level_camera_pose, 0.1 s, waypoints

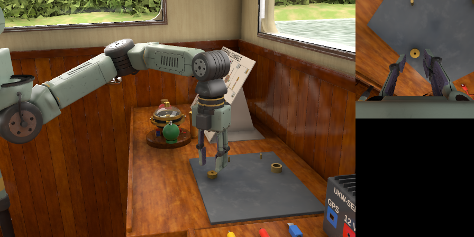R 72 387 810, 0 100 0, 82 0 -57, 42. Base. Camera 1266, -1 32 95, 100 4 0
R518597453500600500582500443042 B500500500

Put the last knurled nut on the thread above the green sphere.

R518599453500600500581500442042
